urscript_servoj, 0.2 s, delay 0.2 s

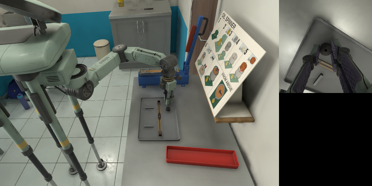R joints -60 93 81 109 -96 -98 105, 693 43 40, 0 0 -100, 43 -90 0, 23. Torso joints 609. Base. Camera 554 -779 778, -2 77 -63, 100 -4 -8
servoj([-1.0417, 1.6292, 1.4102, 1.8993, -1.6823, -1.7048, 1.8277])
rq_move(205)
set_torso([0.609])
set_base([0.000, 0.000, 0.0000])

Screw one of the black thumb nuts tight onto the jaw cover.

servoj([-1.1319, 1.6773, 1.3360, 1.9734, -1.6947, -1.6975, 1.7452])
rq_move(215)
